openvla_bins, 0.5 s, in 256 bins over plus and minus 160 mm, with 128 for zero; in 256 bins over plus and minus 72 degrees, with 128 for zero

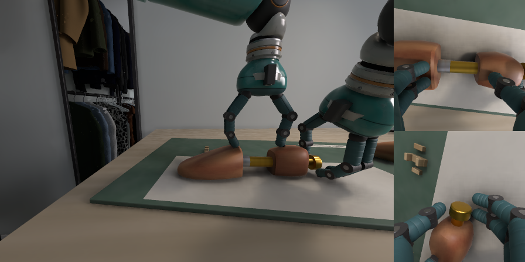R 240 56 297, 0 78 62, 24 61 -76, 34, tips 0 -26 146, 12 25 146, -12 25 147. L 122 16 300, 0 98 17, 100 1 -3, 76, tips 0 47 146, 12 -46 147, -12 -46 146. Base. Head 0 10. Camera 146, 0 -98 -17

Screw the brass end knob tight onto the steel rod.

128 128 128 128 128 128 8 128 146 121 128 114 124 128 112 123 128 128 128 128 128 128 150 128 128 128 128 128 128 128 128 128 128 128 128 128 128
